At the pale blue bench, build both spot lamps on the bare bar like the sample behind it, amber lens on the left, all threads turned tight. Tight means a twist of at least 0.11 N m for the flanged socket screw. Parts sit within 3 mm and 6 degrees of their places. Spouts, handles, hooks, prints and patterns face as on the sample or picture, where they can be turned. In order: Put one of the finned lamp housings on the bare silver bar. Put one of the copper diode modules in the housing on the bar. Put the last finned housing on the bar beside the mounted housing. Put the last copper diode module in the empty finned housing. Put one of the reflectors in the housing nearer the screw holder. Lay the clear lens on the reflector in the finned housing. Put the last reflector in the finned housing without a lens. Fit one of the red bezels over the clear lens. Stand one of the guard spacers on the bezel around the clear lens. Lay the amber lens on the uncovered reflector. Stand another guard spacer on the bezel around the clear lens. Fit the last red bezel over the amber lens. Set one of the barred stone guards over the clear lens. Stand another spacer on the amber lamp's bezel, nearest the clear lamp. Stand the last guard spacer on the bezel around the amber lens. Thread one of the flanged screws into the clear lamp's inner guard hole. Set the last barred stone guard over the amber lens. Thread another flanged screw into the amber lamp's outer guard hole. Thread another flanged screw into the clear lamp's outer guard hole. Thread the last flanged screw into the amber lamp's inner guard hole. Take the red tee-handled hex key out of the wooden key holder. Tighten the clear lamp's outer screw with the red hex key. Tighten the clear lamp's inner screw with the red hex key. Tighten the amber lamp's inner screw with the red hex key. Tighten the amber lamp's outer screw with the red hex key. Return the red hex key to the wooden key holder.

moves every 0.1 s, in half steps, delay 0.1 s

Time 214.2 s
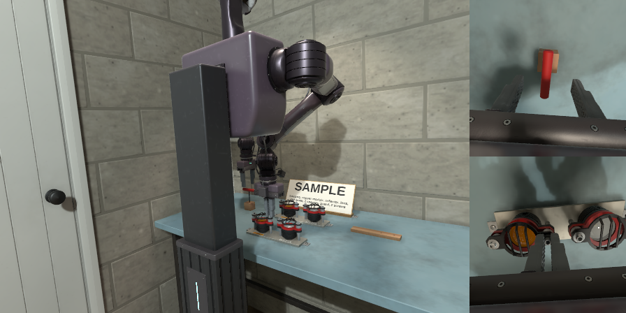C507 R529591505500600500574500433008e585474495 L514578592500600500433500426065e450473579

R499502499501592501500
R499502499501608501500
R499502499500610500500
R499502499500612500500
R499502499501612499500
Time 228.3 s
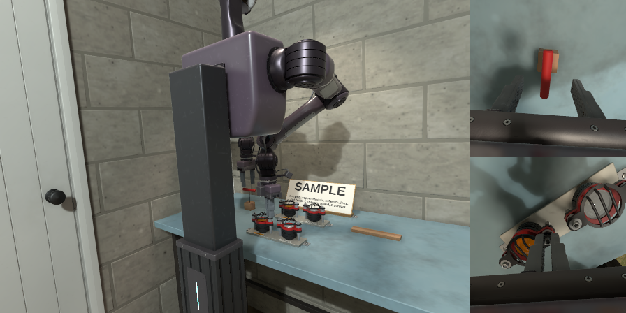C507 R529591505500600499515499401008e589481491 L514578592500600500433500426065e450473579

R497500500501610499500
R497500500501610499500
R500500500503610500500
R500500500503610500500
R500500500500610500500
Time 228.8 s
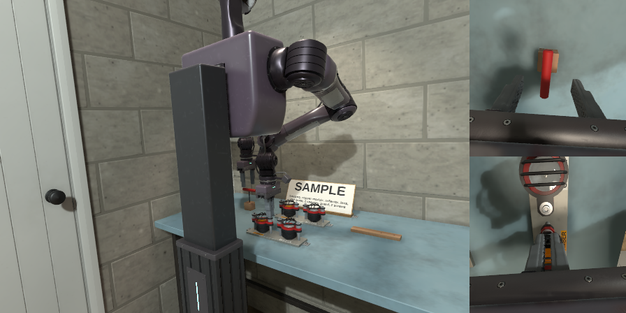C507 R529591504500600499429500430007e593490485 L513579592500600500433500426065e450473579

R500500500500610500500
R501500501501608499500e502518487
R501500501501610499500e500504497
R501500501501610499500e500500500
R501500501501610499500e500504497
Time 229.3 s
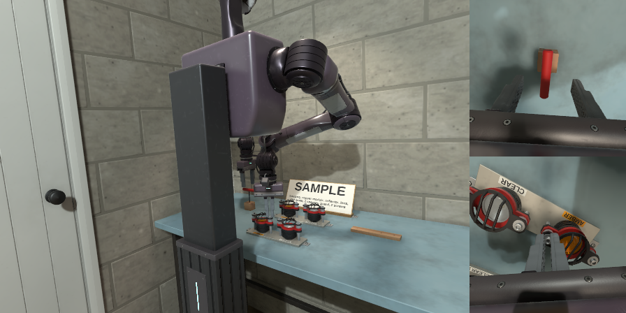C507 R529591504500600499407500536007e594497480 L513578592500600500433500425065e450473579

R501500501501610499500e501502499
R501500501501610499500e500496503
R503500500501610499500e500500500
R503500500501610499500e500502497
R503500500500610497500e500504497
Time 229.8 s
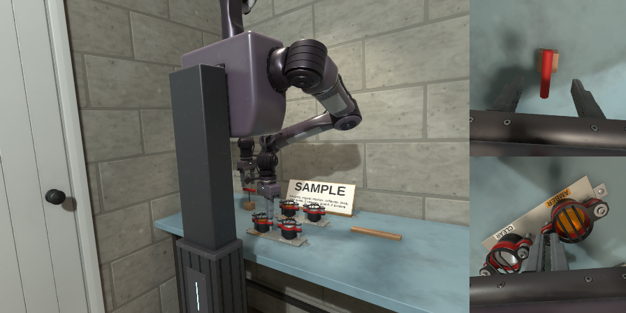C507 R529591505499600499474501597007e594498480 L514578592500600500433500426065e450473579

R503500500499610499500e500496503
R503502500500610500500e500496503
R501502499501610499500e500496503
R501502499500610497500e499506499
R501502499500610497500e499506499
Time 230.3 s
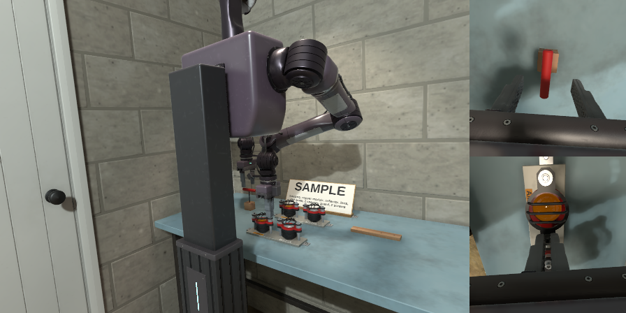C507 R529591505499600500577501563007e594498479 L514579592500600500433500426065e450473579

R501502499500602500500
R501502499500562500500
R501500499500522500500
hold
hold
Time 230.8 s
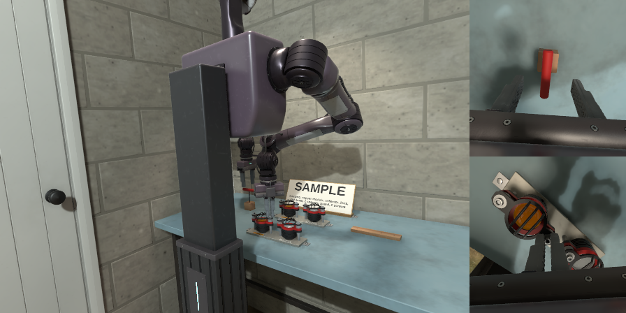C507 R529591505499600499600501509007e594500477 L514578592500600500433500426065e450473579

R501500499501494499512
R501500499501484499500e500488508
R501500499500448500500
R501500499500410500500
R500500497501392501500e499464525
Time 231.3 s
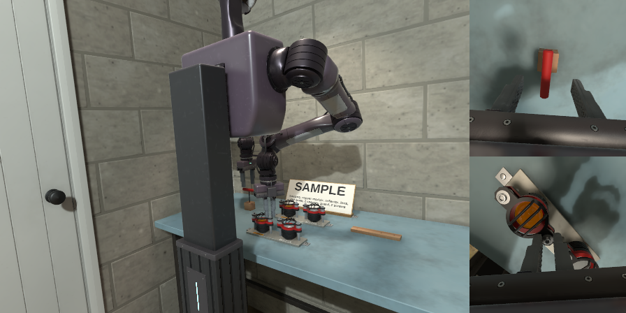C507 R529591505500600499593501536019e594497480 L514579592500600500433500425065e450473579

R499498496501390501500
R499498496500390500500
R497498497500390500500e489462526
R500498497501392501500
R500498497501390501500e486456526
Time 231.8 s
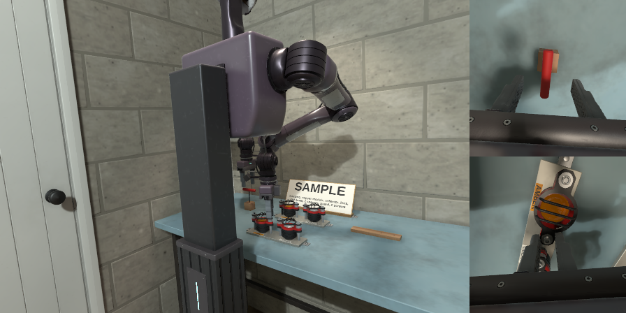C507 R529591505500600499516501599019e592486487 L514578592500600500433500425065e450473579

R500500497500390500500
R500500497500390500500
R500498497500392500500e485474516
R500498497500392500500e494486508
R500498497500390503500e499496501
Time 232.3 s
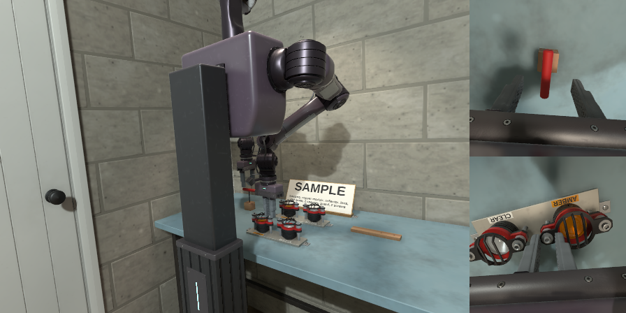C507 R529591505500600499423501564019e588478493 L513579592500600500433500426065e450473579

R499500496500390503500e504504496
R500500497501390501500e504504496
R500500497500390500500e497498503
R500498497500390500500e499498501
R500498497501392501500e503502497
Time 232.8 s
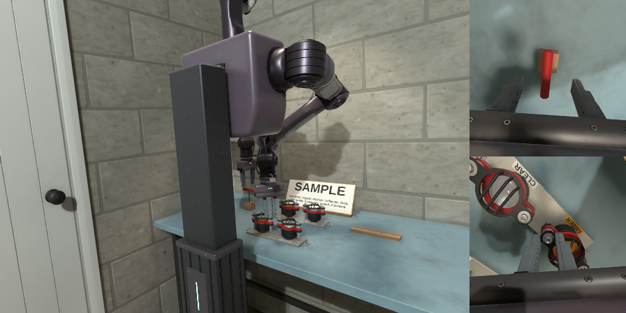C507 R529591505500600499403500475019e588478493 L514579592500600500433500426065e450473579

R500500497501392501500e501500499
R500500497500390500500e499500501
R500498497500390500500e500500500
R500498497501390501500e500498500
R500498497501390501500e500498500
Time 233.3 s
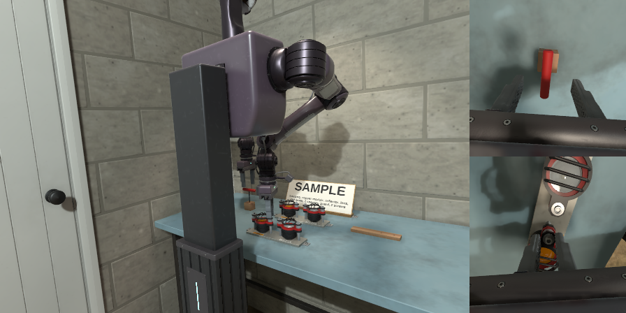C507 R529591505500600499482499402019e588478493 L514578592500600500433500426065e450473579

R500500497500390500500e499498501
R500500500500392500500e494492505
R499500499500398500500
R500498497500436500500
hold
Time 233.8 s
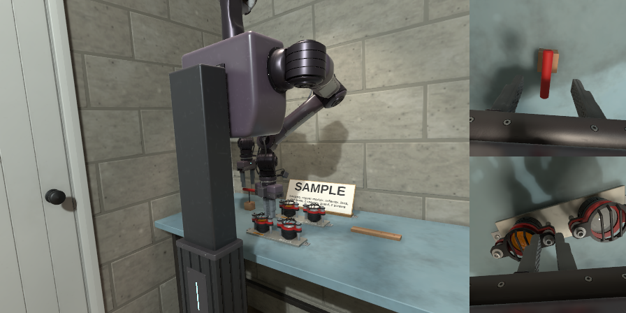C507 R529591505500600500572500430019e585474495 L514579592500600500433500426065e450473579

hold
hold
R500500497500504500488 L500506497500500500473
R500500497500514500500 L497518500
R499498499500552500500 L496532498499500499500
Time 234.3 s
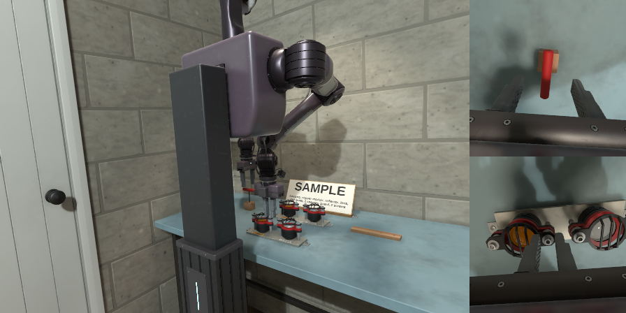C507 R529591505500600500573500431019e586475494 L513580592500600500433500426065e451474579

R500498497500590500500 L499544499
R499498499503606500500 L499550496
R499498499503610500500 L500550497
R499498499500610500500 L499548499
R499498499500610500500 L499548499
